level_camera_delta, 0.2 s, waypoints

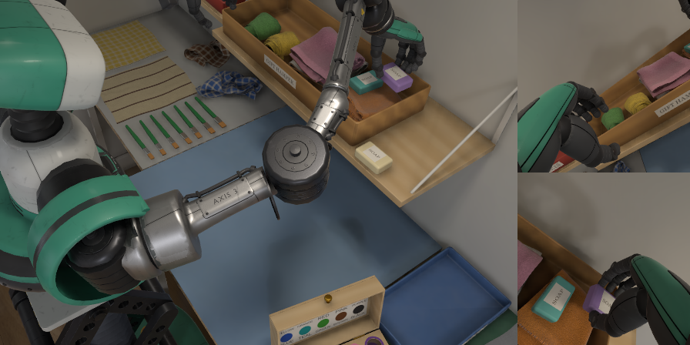R 273 609 832, 10 99 -6, 85 -6 52, 38, tips 15 22 124, 21 74 125, 4 75 125, -12 72 122, -27 71 109. L -80 572 971, 36 90 24, -75 43 -50, 49, tips 15 -15 124, 21 -79 125, 4 -79 126, -13 -80 121, -28 -82 109. Base. Camera 1092, 1 75 67, 100 -1 0

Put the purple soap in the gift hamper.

R502513501500500500486t500514497i500491498m500496499r500498500l500501500 L500500499500500500501t500500500i500500500m500501500r500500500l500500500 B500500500
